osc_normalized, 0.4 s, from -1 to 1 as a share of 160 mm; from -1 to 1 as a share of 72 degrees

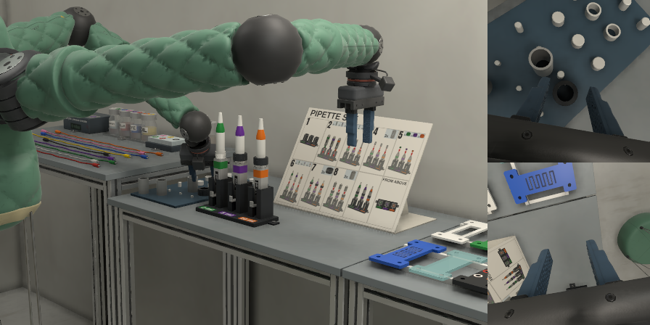R 731 -547 273, 0 0 -100, -100 -7 0, 46. L 798 112 62, 43 38 -82, 66 -75 0, 49. Camera -619 -1731 591, 64 74 -20, 76 -65 0

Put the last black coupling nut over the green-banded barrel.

[0.001, 0.001, 0.000, 0.000, 0.000, 0.000, 0.17, 0.003, 0.007, -0.171, 0.000, 0.000, 0.000, 0.10]
